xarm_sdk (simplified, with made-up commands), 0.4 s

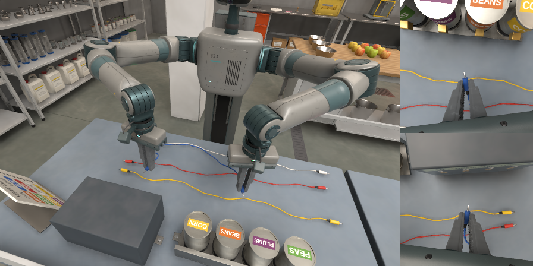R 682 -163 110, 0 0 -100, -22 -98 0, 10. L 681 156 108, -1 0 -100, 23 -97 0, 10. Base. Camera 1096 88 649, -75 -15 -64, -23 97 5
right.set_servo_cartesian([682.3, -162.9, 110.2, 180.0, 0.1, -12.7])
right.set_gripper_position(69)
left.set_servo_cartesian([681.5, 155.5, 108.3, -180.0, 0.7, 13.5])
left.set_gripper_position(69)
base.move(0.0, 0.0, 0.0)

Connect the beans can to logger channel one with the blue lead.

right.set_servo_cartesian([727.7, -120.6, 83.2, 180.1, -0.3, -0.7])
right.set_gripper_position(0)
left.set_servo_cartesian([726.5, 147.5, 82.0, -179.9, 0.2, 0.1])
left.set_gripper_position(3)
base.move(-0.1, -0.2, 0.0)
